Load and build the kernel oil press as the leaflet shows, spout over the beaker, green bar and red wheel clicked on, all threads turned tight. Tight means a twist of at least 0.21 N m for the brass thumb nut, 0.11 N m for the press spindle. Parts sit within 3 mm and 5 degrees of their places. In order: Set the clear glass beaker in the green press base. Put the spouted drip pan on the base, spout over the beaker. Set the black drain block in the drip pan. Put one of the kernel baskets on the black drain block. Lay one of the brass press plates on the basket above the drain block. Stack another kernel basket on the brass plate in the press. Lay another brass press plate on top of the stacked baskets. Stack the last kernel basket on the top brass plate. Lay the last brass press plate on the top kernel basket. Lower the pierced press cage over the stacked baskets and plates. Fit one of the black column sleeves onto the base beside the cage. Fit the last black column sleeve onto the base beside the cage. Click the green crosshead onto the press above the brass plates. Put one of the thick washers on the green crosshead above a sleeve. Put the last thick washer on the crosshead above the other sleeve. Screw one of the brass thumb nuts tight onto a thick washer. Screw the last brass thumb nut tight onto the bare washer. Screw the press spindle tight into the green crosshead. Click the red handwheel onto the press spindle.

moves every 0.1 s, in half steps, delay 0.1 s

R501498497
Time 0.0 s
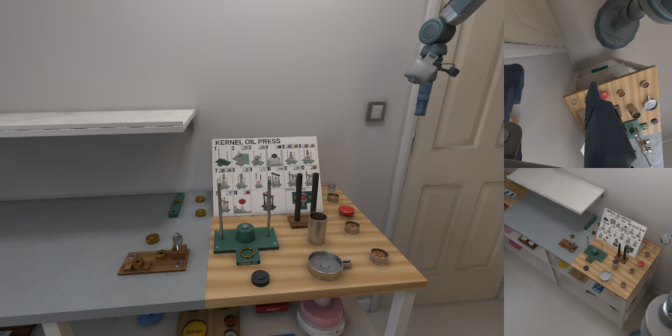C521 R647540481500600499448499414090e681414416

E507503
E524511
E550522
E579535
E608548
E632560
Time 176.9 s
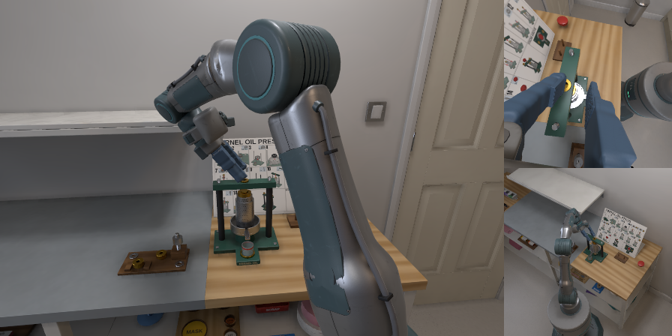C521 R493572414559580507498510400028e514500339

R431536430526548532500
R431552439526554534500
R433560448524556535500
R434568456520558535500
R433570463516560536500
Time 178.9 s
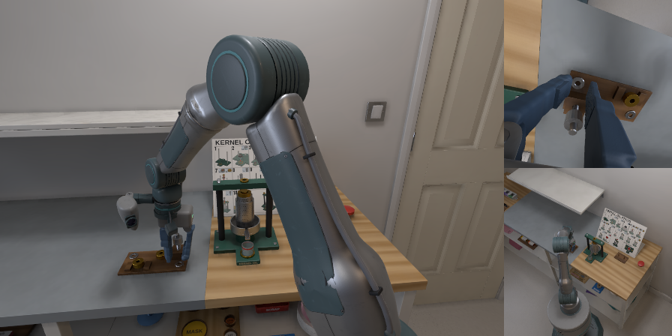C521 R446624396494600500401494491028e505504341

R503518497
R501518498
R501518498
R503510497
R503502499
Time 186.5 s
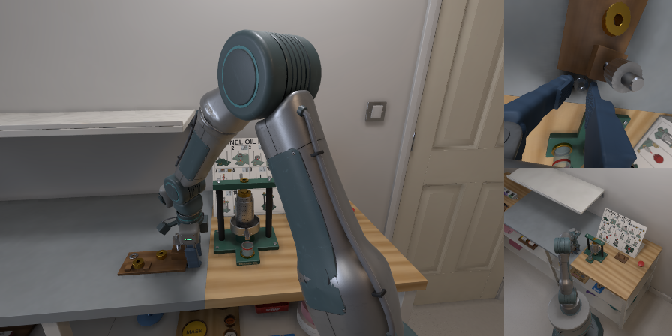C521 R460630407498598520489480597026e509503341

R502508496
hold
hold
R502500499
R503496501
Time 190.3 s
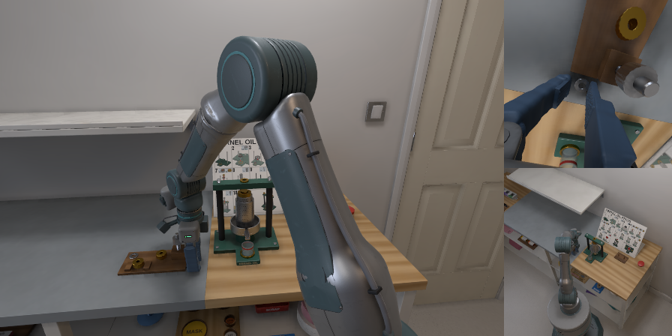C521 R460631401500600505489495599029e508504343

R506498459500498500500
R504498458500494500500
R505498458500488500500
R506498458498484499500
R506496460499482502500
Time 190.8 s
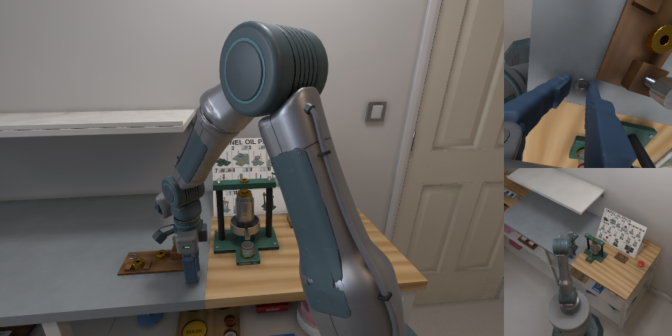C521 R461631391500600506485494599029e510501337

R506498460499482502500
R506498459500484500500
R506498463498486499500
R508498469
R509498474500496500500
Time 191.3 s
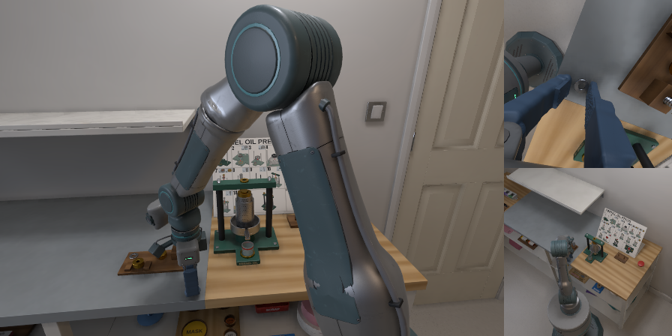C521 R463631381499600505470495595029e513498332

hold
hold
R503498500
hold
R504496495
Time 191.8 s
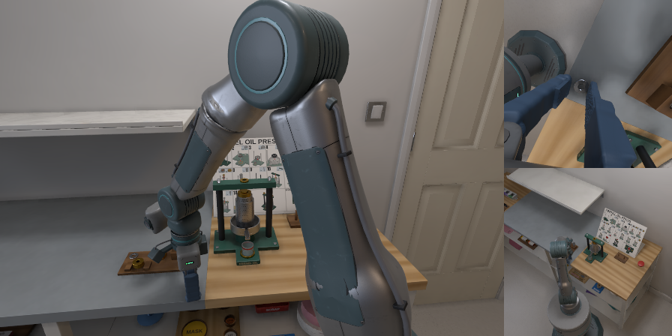C521 R463631378499600505468494595029e514498330

R506496489
R508498483
R508498479
R507498480
R506498485
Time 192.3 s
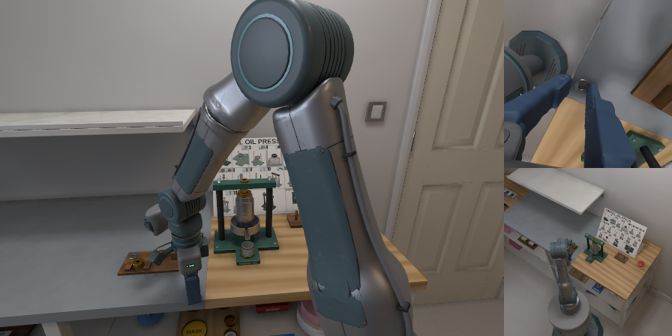C521 R465631375499600505468495595029e515497328

R504498488502500501500
R502496494512500504500
R503496500524500509500
R503496500532500510500
R502498499532500510500
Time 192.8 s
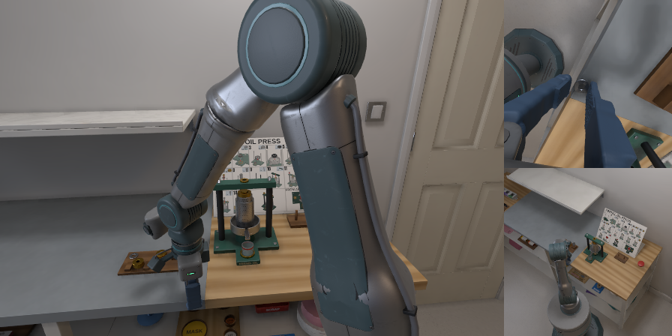C521 R465631373496599514469486594029e517495324

R499500498521500509500
R499502498507500504492
R500502500
hold
hold
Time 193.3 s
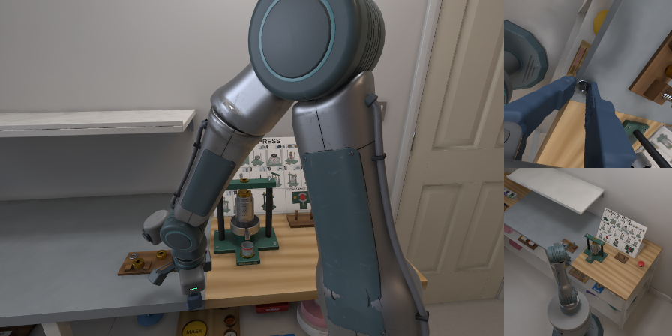C521 R465631373490595529470470590021e519494321

hold
R502498500
R502494500
R502490502
R501484506
R500482522
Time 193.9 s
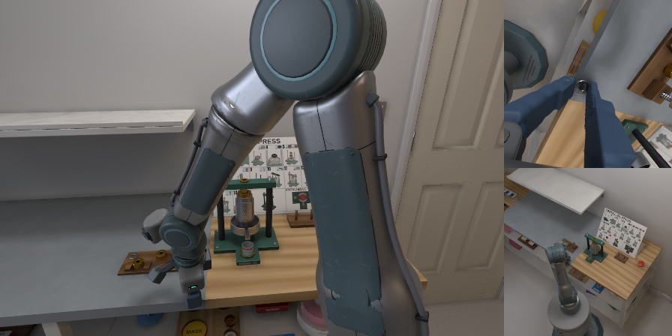C521 R465630374491595528470470590021e520494320

R497484537
R500490529
R500494510
hold
hold
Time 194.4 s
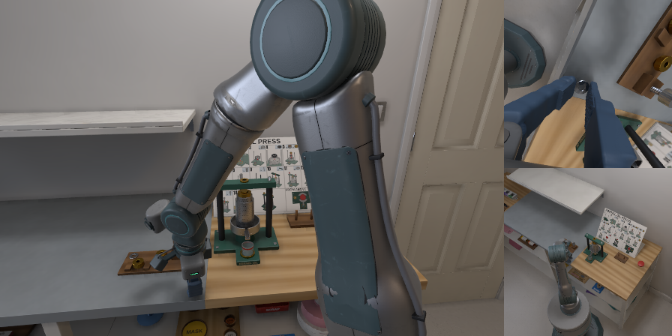C521 R464628379491596528470470591021e520494322

hold
R500482518
R499466537
R504452540500502500500
R511444532500504500500
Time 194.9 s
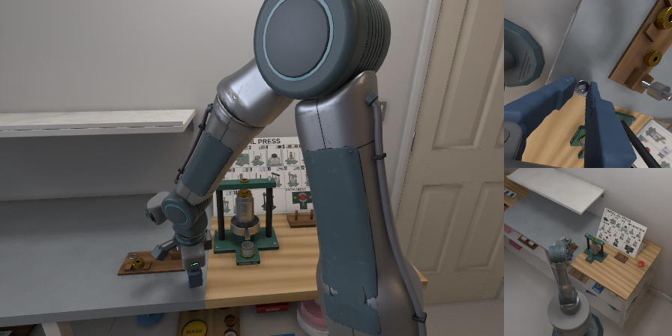C521 R464623384491596528470470591021e521494322

R518424537500506500500
R523406548500508500500
R527396553500510500500
R526394555500512500500
R528392557502512499500
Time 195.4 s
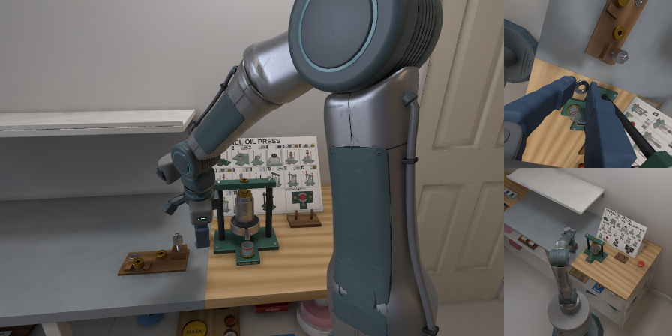C521 R469602396492596528476471593021e529492317

R528394561502512499500
R528396565502512499500
R527402571500512500500
R526420582500510500500
R526442586501508497500
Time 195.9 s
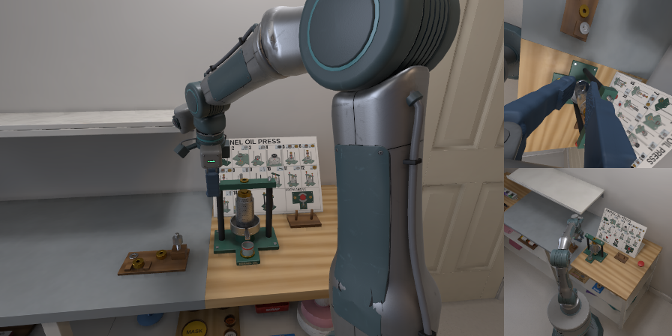C521 R475575414494596528486471595021e532492318

R521470576501506497500
R514488555502504499500
R509496529
hold
hold
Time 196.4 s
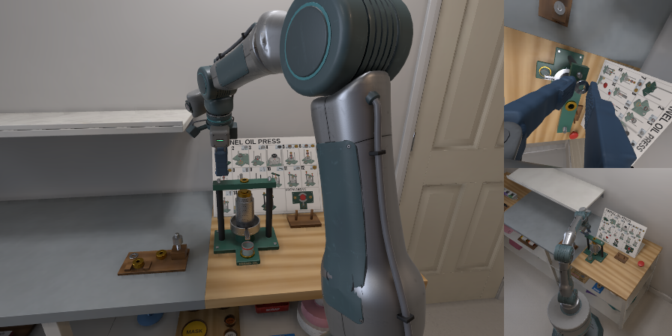C521 R479570429496596528489472595021e528494328

hold
hold
hold
R492514497
R485528496
R488526497499500503500
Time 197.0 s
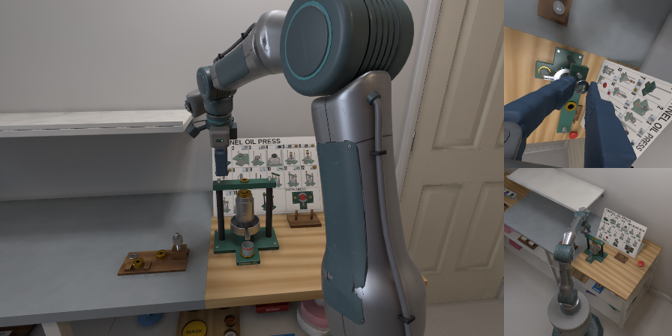C521 R478571428496596529489471595021e527494328

R497514497
R504508500
R504508500
R504508500
R501510497
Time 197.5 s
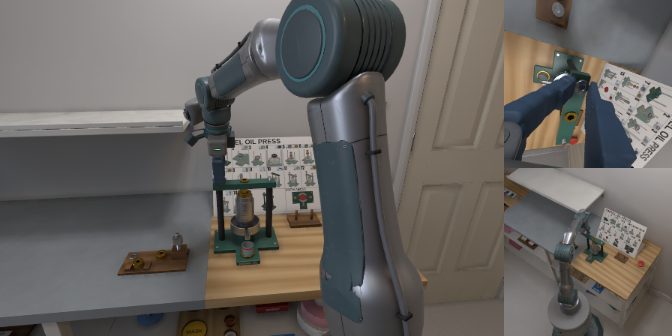C521 R477576429495596528489471595022e527495329

hold
hold
hold
R502498499500500500506
hold
hold
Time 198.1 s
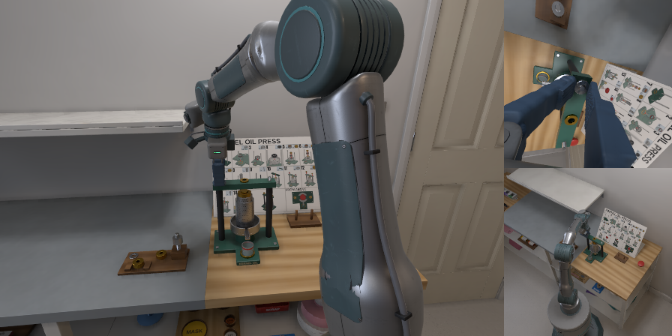C521 R477578428495596528489471595021e526495330

hold
hold
hold
R503496501
hold
hold
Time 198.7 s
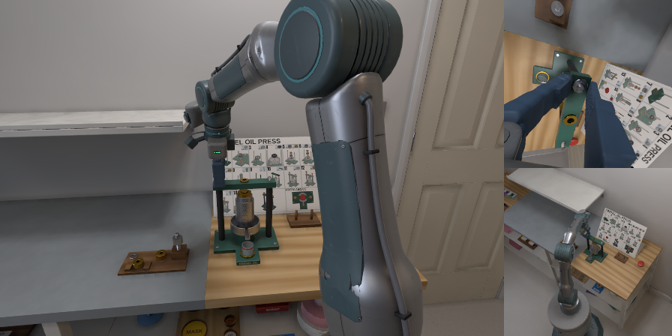C521 R477578429495596528489471595028e526495330

hold
R501476497
R502458495
R497458477500488496500
R488474457498472490500
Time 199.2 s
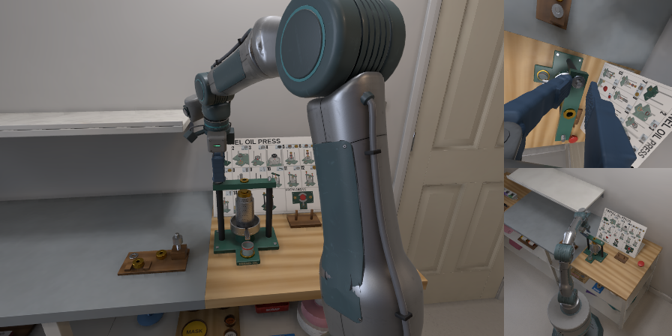C521 R477572428495596528489471595028e527495329

R468488440498452486500
R453498431495438483500
R442512437494428481500
R438524453492422479500
R435534465494420481500
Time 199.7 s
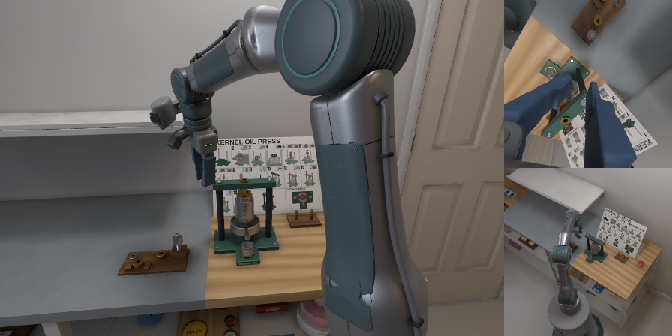C521 R466572414497597523440479577028e526494324

R438538473493420483500
R442540475492420484500
R445540480491420485500
R445542483492420487500
R447542484493420489500
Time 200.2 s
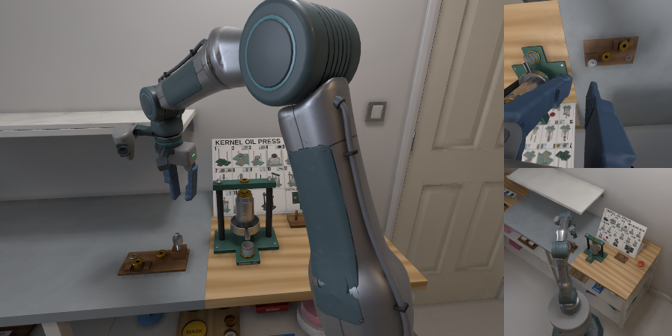C521 R450583408498599515402495517028e517497330

R448542486492420490500
R449542486491420491500
R451546488491420490500
R449548488494418492500
R448550489493418495500
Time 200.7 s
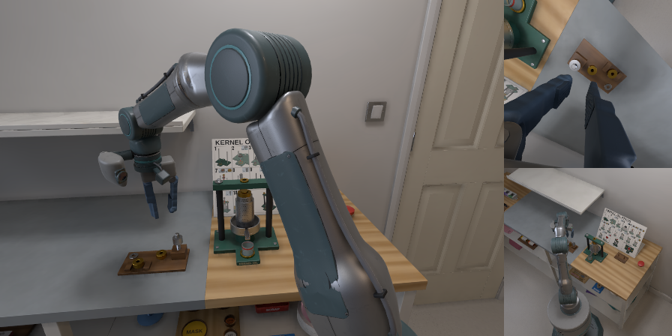C521 R436595404500600507415503447028e505503338

R449552490491418495500
R447556492491418496500
R445560490490420499500
R448566491493424500500
R452570492494428502500
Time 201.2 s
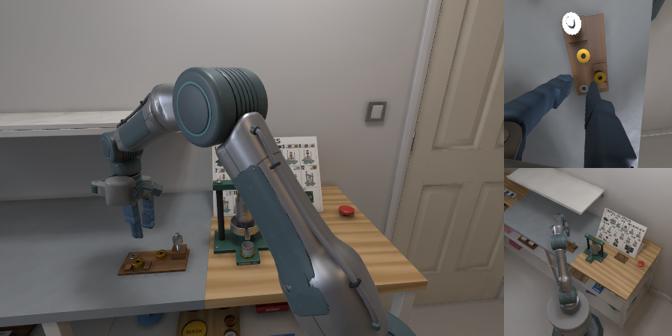C521 R421611402501600498473498404028e492513346

R467562492494444503500
R482546497496462502500
R495522497498480502500
R499506497
hold
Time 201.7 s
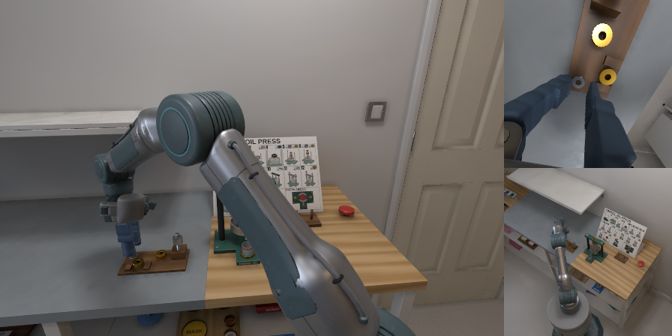C521 R415623401501600494510494401028e483521350

hold
hold
R504508501
R504516501
R504518501
R503512499
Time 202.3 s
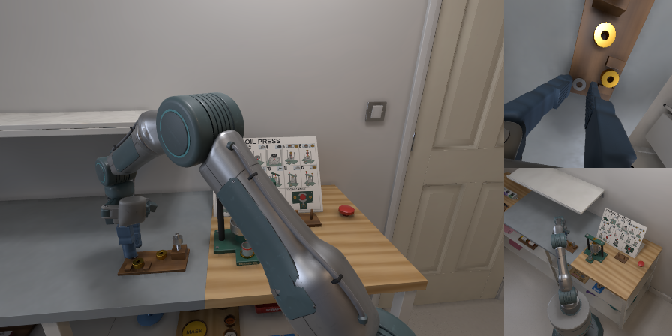C521 R415626402501600495510495401028e483522351

R503512497
R501514496
R501510498
hold
R503500499
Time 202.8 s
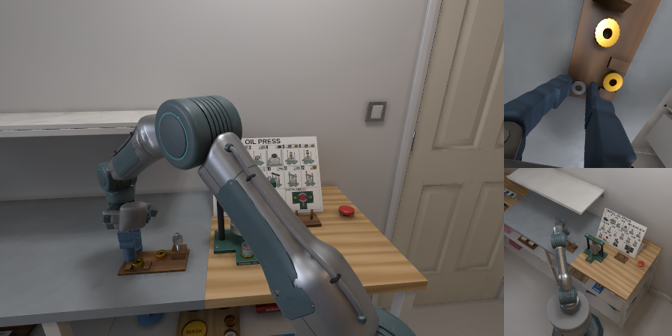C521 R415629402501600495510495401028e482523352

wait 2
R503498499
R502494501
R501494509
R502494518
R500496522
R501496520
R501498509487500499500
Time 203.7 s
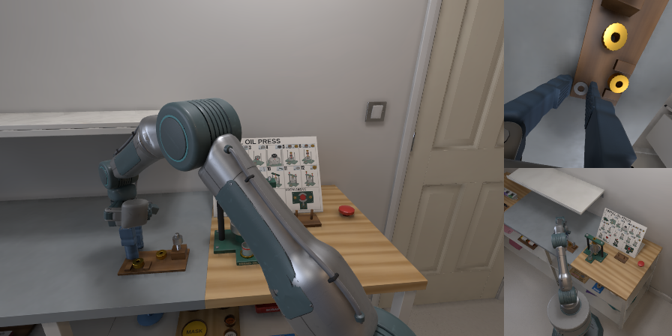C521 R415629405501600494510494401028e482524354

R502496501473500498500
R503498499465500496500
R503500497467500496500
R502502496480500499500
R503502496493500499493
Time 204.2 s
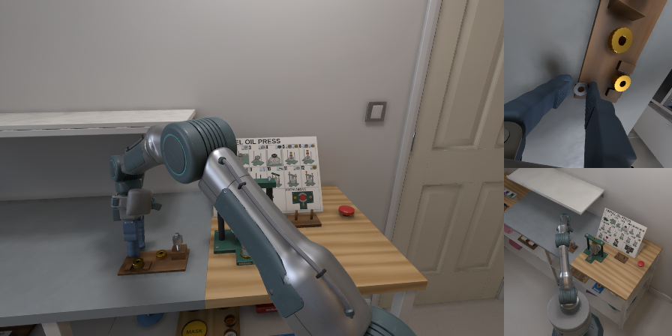C521 R414629407503596473509473404028e479534362

hold
R501500497500500500500
hold
hold
R502498499
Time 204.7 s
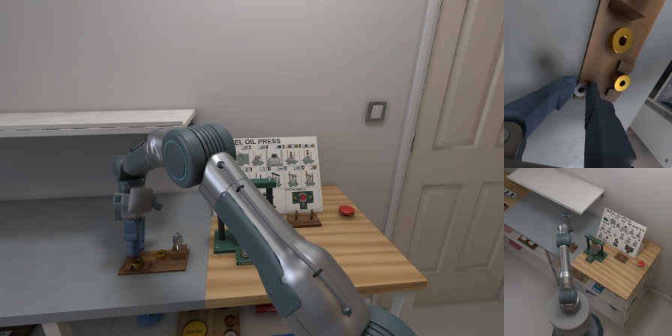C521 R414629406503595470509470405021e478536364

R502494499
R504488498
R503482497
R503484497
hold
R502496499
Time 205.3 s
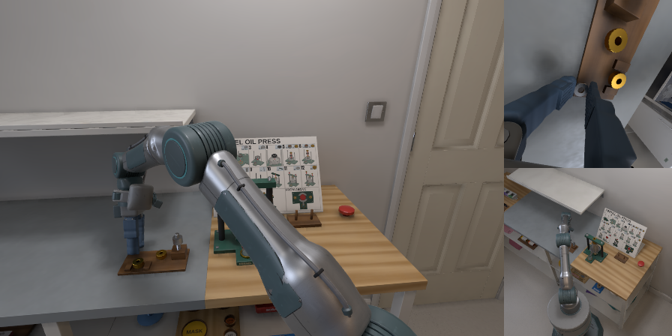C521 R415627406503595470509470405021e479535363

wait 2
R501486497
R505474496
R518468483
R538468469
R559460452
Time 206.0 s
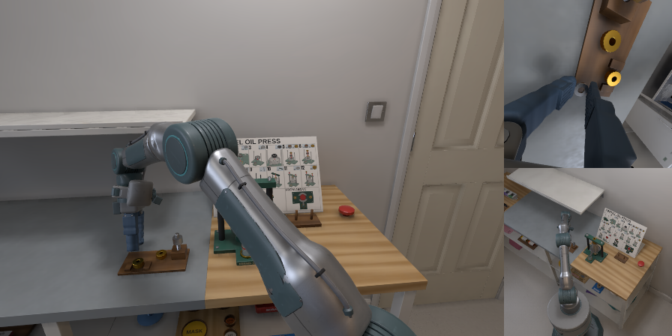C521 R416623405503595470509470405021e480533362

R577452442
R590446437
R600440440
R607434449
R612428460
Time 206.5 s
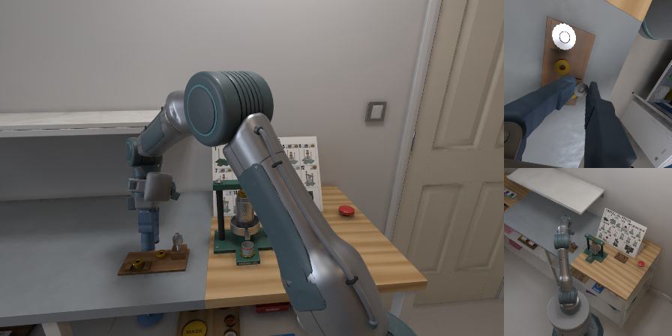C521 R435611391502596471509471405021e496512349

R613424481
R613420501
R608420526
R603420543
R600424559
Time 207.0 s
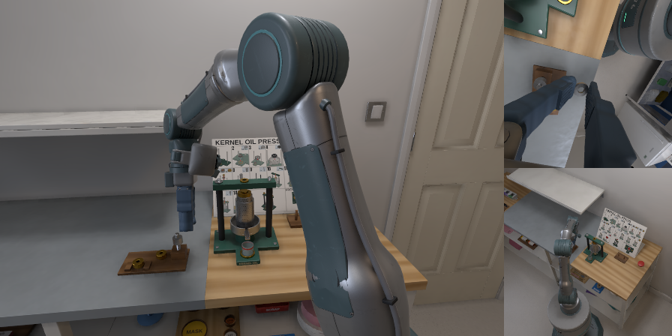C521 R463592388502596471509471405021e517499336

R598426569
R597430576
R598434579
R599442578499498498500
R601448577
